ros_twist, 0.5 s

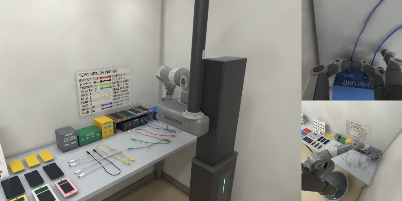R 653 -444 34, 11 2 -99, -15 99 1, 0, tips 0 -13 159, 30 94 177, 0 7 161, -30 95 176. Base. Camera -560 853 721, 71 -64 -30, -67 -74 1

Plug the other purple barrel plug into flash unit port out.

twist: {linear: {x: 0.011, y: 0.006, z: 0.002}, angular: {x: 0.00, y: 0.00, z: 0.00}}
gripper: {position: 0.000}
thumb: {thumb_x: 0.000, thumb_y: 0.000, thumb_z: 0.000}
index: {index_x: 0.000, index_y: 0.000, index_z: 0.000}
middle: {middle_x: 0.000, middle_y: 0.000, middle_z: 0.000}
ring: {ring_x: 0.000, ring_y: 0.000, ring_z: 0.000}
cmd_vel: {linear: {x: 0.000, y: 0.000}, angular: {z: 0.000}}
